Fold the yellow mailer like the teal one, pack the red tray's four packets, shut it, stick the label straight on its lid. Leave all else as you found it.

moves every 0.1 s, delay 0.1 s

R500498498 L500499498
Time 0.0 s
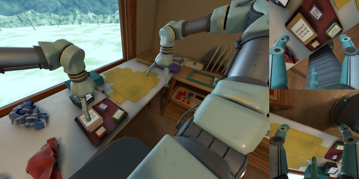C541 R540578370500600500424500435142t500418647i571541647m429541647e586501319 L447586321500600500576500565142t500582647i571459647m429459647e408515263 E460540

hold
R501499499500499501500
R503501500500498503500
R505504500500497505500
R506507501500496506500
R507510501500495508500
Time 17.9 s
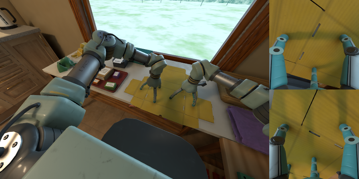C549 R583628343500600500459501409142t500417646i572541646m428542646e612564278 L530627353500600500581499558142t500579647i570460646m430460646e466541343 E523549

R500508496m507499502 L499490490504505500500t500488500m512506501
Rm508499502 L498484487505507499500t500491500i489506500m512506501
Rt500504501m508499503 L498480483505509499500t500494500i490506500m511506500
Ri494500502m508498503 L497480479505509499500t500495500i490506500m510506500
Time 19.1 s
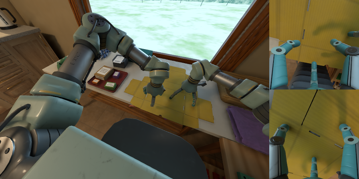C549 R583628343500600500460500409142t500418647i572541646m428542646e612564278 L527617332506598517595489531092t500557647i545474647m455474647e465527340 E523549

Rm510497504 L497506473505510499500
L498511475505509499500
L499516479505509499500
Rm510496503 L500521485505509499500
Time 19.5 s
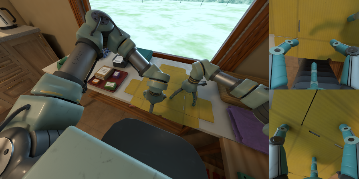C549 R583627343500600500460500409142t500418647i572541646m428542647e612564278 L527620324509597523597486519097t500557646i549472647m451472647e469527340 E523549

Ri492500502 L500521491505509500500
Rm510496503 L501518496504507500500
Ri492500503 L502512502
Rm511496504 L504505509501502500500
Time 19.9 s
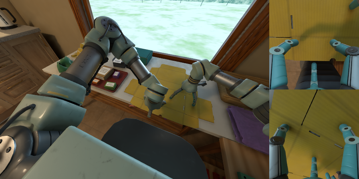C549 R583627343500600500460500408142t500418647i572541646m428541646e612564278 L527627322512596527598485509097t500557646i549472647m451472647e474531340 E523549

L505500512
L504497511
Ri492500503 L503493507
L502487504
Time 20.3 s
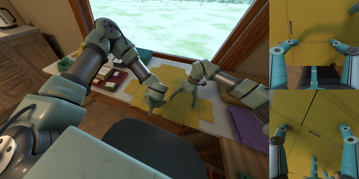C549 R583627343500600500460500408142t500418647i572541647m429541646e612564278 L529627326512596527599486509098t500557646i549472647m450471646e473531340 E523549

L502479504
L504472507m502501500
Ri491500502 L506468512m504502500
Rt500505502 L509466519m506503500e490477495
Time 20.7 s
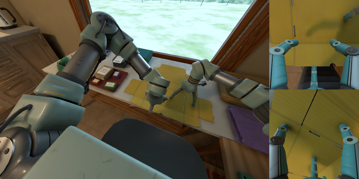C549 R583627343500600500460500409142t500418647i571541647m429541646e612563279 L530619328512596527599486509101t500557646i549472647m446468646e470525339 E523549

Rm511496504 L512468526m508505500e491480495
Ri492499502 L516472533m509507501
L518480537m510508501
L519489540m511509501
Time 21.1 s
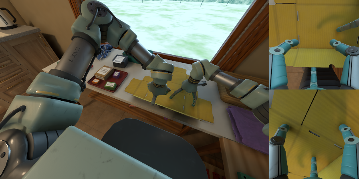C549 R583627343500600500459500409142t500418647i570541646m429540647e612564279 L534610338511596526599486509101t500557646i549472647m446467646e468520338 E523549

L518498540m512510501
Ri493499503 L517507538m512510501
Rm511498504 L515515533501500499500m511509500
L512519527
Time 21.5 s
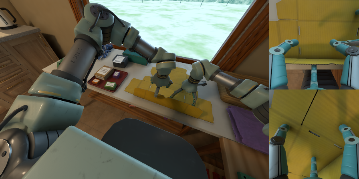C549 R583627343500600500459500409142t500418647i570542647m429540647e612564279 L540611350511596526599486509097t500557646i549472647m451472646e470524339 E523549

Rt500504501i493498503 L509517520m508507500
L506512512
Ri494498502m511498503 L502503504m508506501
Rm511499503 L498493495
